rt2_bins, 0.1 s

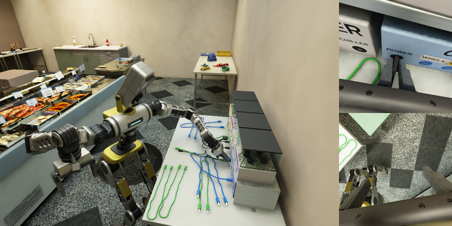R 350 -460 362, 0 0 -100, 0 -100 0, 110. L 559 379 49, 59 33 -74, 48 -88 0, 13. Base. Camera 956 -627 911, -60 66 -45, 75 66 -2

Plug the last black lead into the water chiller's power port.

0 128 128 128 128 128 128 0 128 128 128 128 128 128 254 128 128 128
